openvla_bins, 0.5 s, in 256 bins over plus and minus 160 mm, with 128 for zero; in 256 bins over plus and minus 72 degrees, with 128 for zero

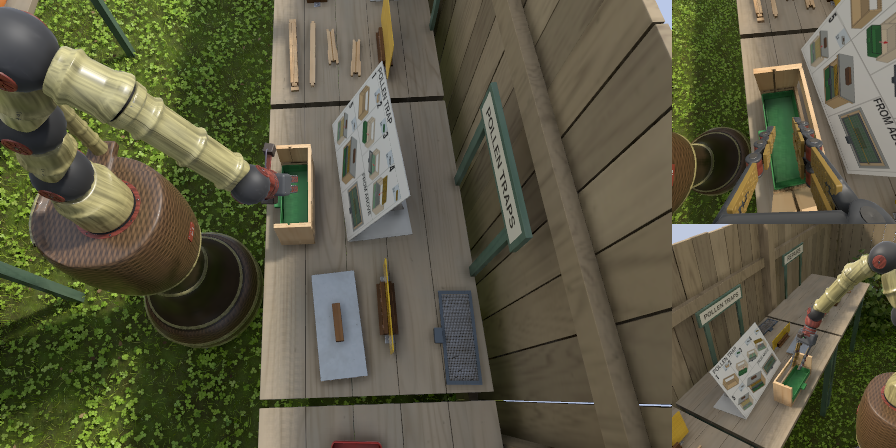R -135 -110 1114, 15 -10 98, 99 6 -15, 28. Base. Camera 1990, -4 -39 -92

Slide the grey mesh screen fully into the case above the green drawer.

196 182 83 137 146 153 123 128 128 128
